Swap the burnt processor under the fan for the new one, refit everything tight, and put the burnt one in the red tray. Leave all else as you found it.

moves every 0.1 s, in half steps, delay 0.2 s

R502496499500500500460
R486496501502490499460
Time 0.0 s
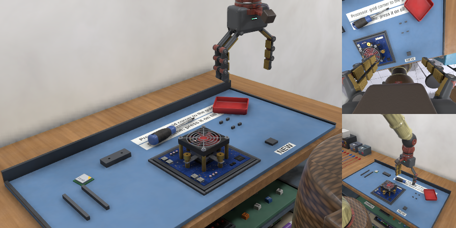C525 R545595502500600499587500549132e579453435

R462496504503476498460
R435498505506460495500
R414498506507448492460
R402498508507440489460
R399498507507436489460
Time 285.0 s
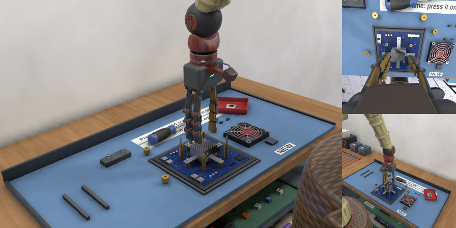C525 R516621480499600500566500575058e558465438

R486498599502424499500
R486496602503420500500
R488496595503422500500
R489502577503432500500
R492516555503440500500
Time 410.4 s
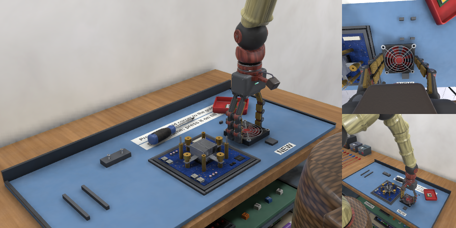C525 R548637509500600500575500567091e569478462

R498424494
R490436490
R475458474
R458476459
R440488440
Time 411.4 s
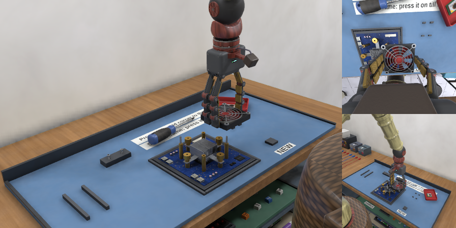C525 R529618491501600501575499567091e566463442

R456502453
R472508471
R489512489
R498510497
hold
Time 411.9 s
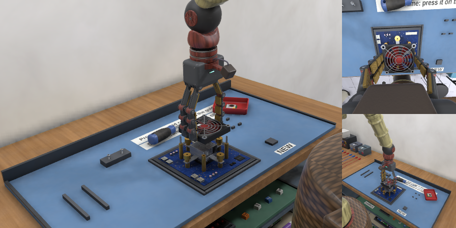C525 R516620479501600500575499567091e559464436

hold
R503496498
hold
hold
R503502500
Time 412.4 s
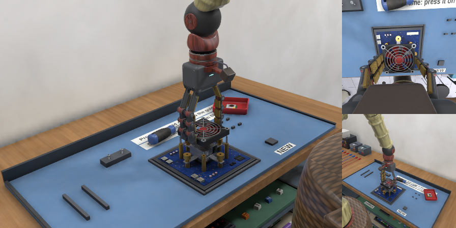C525 R516621479500600500575500567091e558464437

R503510500
R503514498
R503512498
R502512499
R503512500
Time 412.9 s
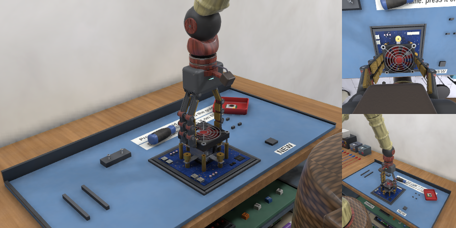C525 R516623478500600500575500567091e557466438

R503512500
R503510500
hold
R503500498
hold
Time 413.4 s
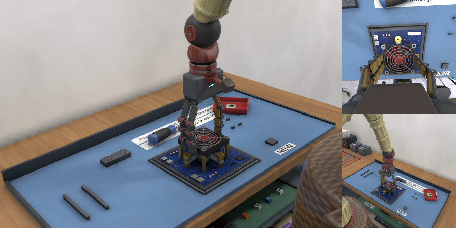C525 R516627479500600500575500567091e555468440

hold
R503500500500500500513
hold
hold
hold
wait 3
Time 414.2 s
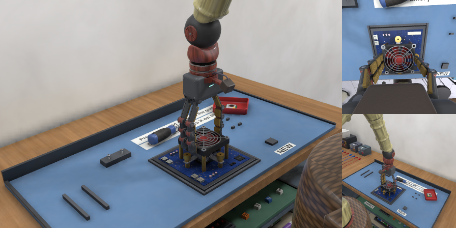C525 R516627479500600500575500567094e555468440

hold
hold
R502496499
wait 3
R504468499
R502442499
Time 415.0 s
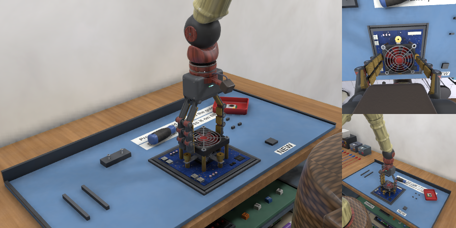C525 R516627479500600500575500567104e555468440

R492442499
R479464499500500500460
R451484502500500500460
R425494505500500500460
R408496506
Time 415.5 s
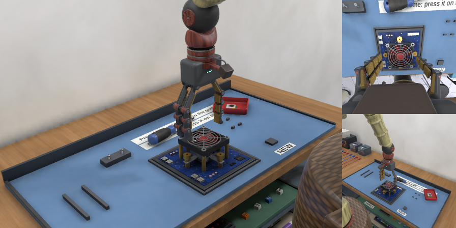C525 R514618478500600500574500567104e558463436

R401496503500500503460
R401496503500500503460
R400494505500500503460
R400494505500500503460
R398496503500500503460
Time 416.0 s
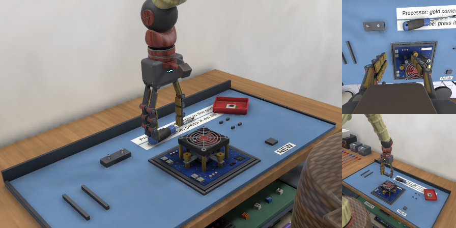C525 R490618480501600500575499567074e546469437

R401498503501500502462
R405498505
R423502502
R443510501500500503500
R466530501
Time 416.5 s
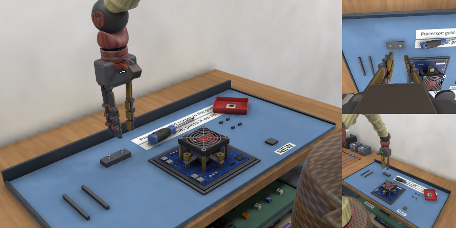C525 R460618482501600500575499567024e528481439

R481548502
R494558499
R502552499
R503534500
R504516499
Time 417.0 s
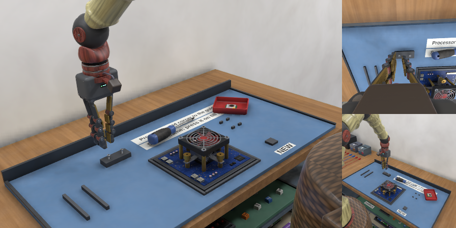C525 R453628482501600500575500567018e522489442

Re485508509
R504498499
hold
hold
R503502500
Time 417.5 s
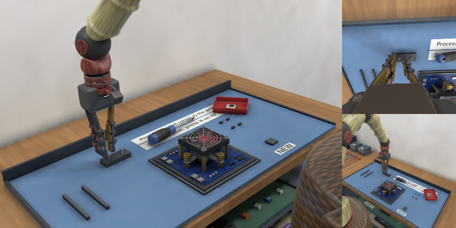C525 R453633482500600500575500567018e521492443

R503506500
R503508500
R503506500
hold
hold
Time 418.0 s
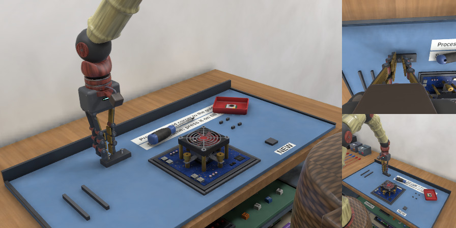C525 R453635482500600500575500567018e520493443

R502496499500500500483
hold
hold
hold
hold
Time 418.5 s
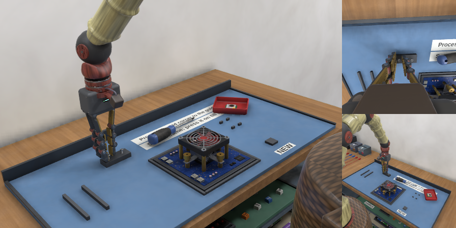C525 R453636482500600500575500567018e520493443

hold
hold
hold
hold
hold
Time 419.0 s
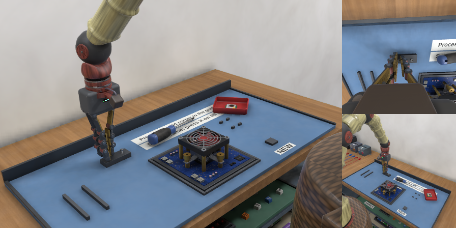C525 R453636482500600500575500567008e520493443

hold
hold
R503480500
R504460499
R503436498
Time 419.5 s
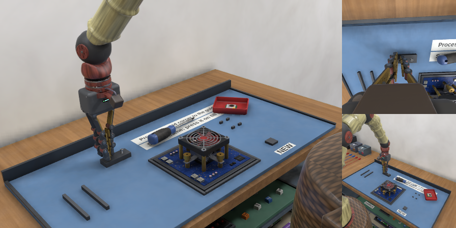C525 R453636482500600500575500567008e520493443

R503426498
R506424498
R513432497
R529450492
R549468488
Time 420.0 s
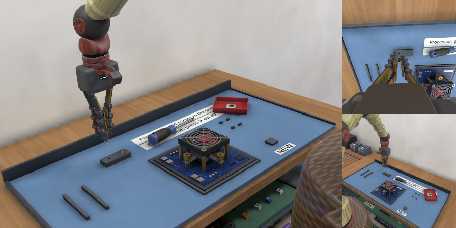C525 R454619482500600500575500567008e525485440

R572484479
R590492476
R602498471
R603496473
R605496472
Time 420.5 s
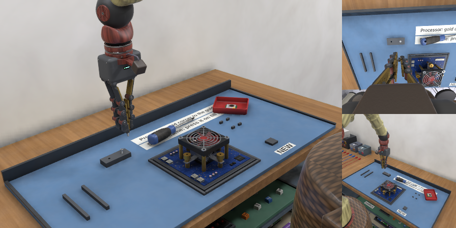C525 R470614478499600500575500567008e535474436

R603498473
R605498472
R602498471
R596498473
R586498476
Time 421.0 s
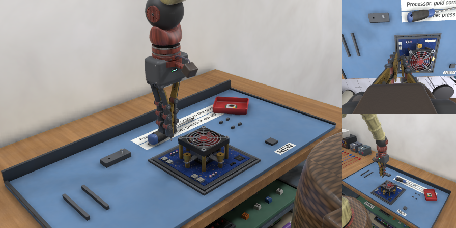C525 R497614470499600500575500567008e551464431

R562502485
R538508490
R516512495
R506508498
R503504498
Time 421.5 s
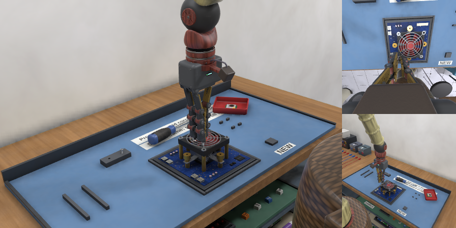C525 R514616466500600500575500567008e560460428

R504498499
hold
hold
R502500499
R500504500
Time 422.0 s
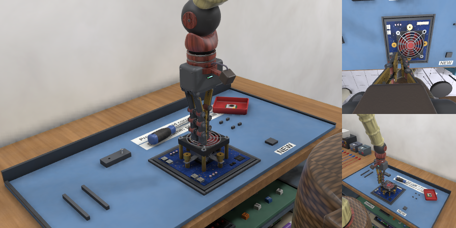C525 R514617465500600500575500567008e560460429

R503506500
R503504500
hold
R503498498
hold
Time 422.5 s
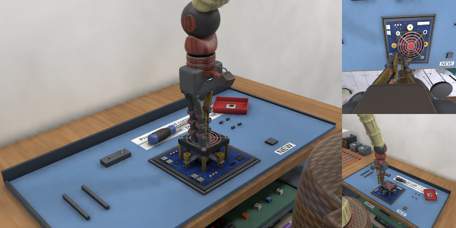C525 R514618466500600500575500567008e559461429

hold
R503504500
R503512500
R502514499
R502510499
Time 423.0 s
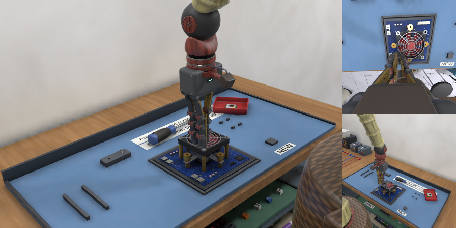C525 R514619466500600500575500567008e559461430

R502506499
R503504500
R503502500
hold
hold
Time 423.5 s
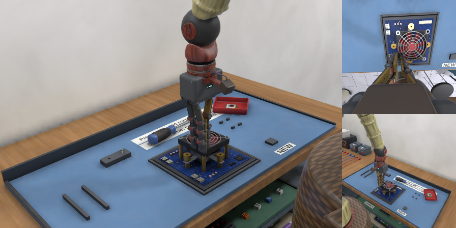C525 R514622465500600500575500567008e557463431

R503500500500500500510
R503500500500500500508
hold
hold
hold
hold
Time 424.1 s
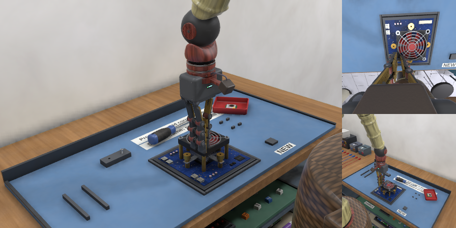C525 R514622466500600500575500567014e556463431

hold
hold
R502490499
R500482500
R492474503
R479474509
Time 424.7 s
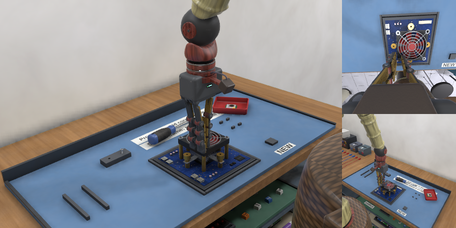C525 R514621466500600500575500567016e557463431

R450482521
R426492532
R408498538
R402498541
R401494542
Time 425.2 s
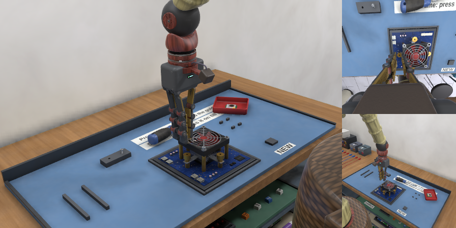C525 R501618471501600500575500567016e553464432

R402494541
R404494542
R405498541
R417500537
R434508529
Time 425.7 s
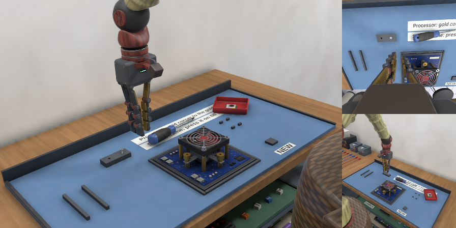C525 R474618483501600499575499567016e538474439

R458526518
R477544510
R492556503
R500556500
R504540499
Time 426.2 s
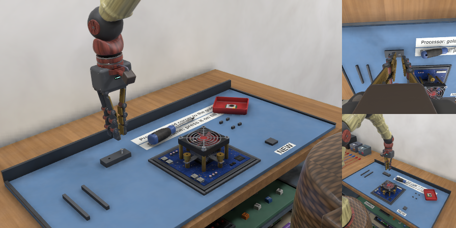C525 R461625488501600499575500567016e527485444

R503516500
R503500500
R503498498501500502500
hold
hold
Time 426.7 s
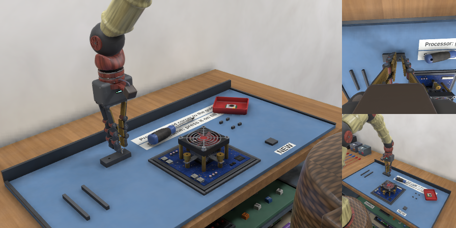C525 R461633488500600500575500567016e524490446

R503502500
R504506502
R505508504
R504506502
R503502500
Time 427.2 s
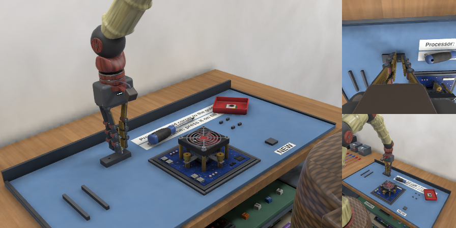C525 R461635489500600500575500567016e524491446

hold
R502496499500500500484
hold
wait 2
R504496499
hold
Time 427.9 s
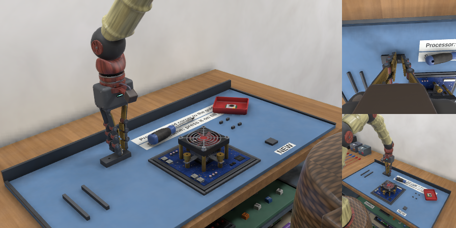C525 R461636489500600500575500567016e524492447

hold
hold
hold
hold
hold
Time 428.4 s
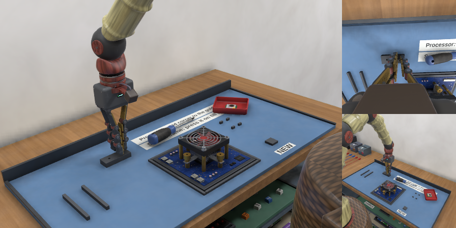C525 R461636489500600500575500567008e524492447

hold
R503480500
R503460500
R502436499
R503424498
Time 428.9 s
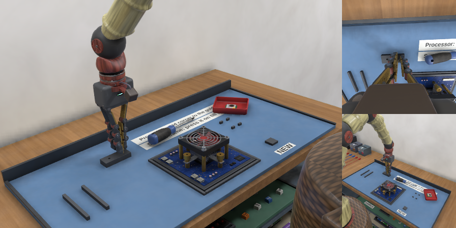C525 R461634489500600500575500567008e524491447

R507420499
R516432501
R535452503
R556472504
R582486507
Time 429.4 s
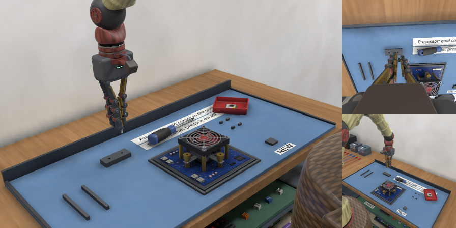C525 R463616489500600500575500567008e531481443

R599492509
R610496511
R613498511
R611498512
R610498511
